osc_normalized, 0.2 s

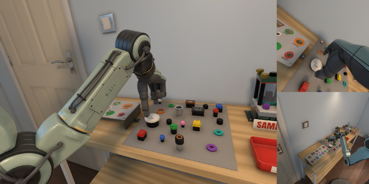R 586 29 81, 0 0 -100, 91 42 0, 52, tips 20 8 149, 19 105 150, 8 52 90, -14 48 80. Camera 244 -344 333, 57 74 -35, 76 -64 -12

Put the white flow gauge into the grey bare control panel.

[-0.003, 0.000, -0.087, 0.000, 0.000, 0.000, 0.09, 0.000, 0.000, 0.000, 0.000, 0.000, 0.000, 0.000, 0.000, 0.000, 0.000, 0.000, 0.000]
